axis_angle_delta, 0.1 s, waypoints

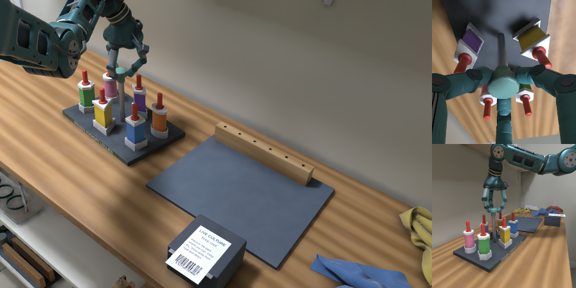R 594 255 183, -1 15 -99, -75 66 11, 32, tips 0 -25 152, 20 12 151, -21 12 152. Base. Camera -79 -485 711, 68 41 -61, 58 -81 10

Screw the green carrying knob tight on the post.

position: 0.0 0.0 0.1; rotation: 0.00 0.01 -1.00 36.2; gripper: 1.7; thumb: 0.0 1.1 -0.5; index: -1.3 -0.8 -0.6; middle: 1.5 -0.9 -0.7
base: 0.0 0.0 0.0
